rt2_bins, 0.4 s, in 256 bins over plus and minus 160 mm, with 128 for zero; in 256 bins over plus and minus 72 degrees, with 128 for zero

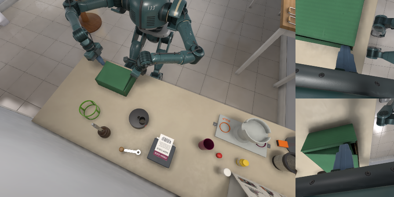R 499 -115 882, 0 36 -93, -100 0 0, 0. L 492 111 879, -2 -38 -92, -100 2 1, 0. Base. Camera 914 384 1612, -38 -16 -91, -41 91 1

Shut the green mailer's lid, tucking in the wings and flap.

0 128 130 128 128 128 128 254 128 126 128 128 128 128 253 128 128 128
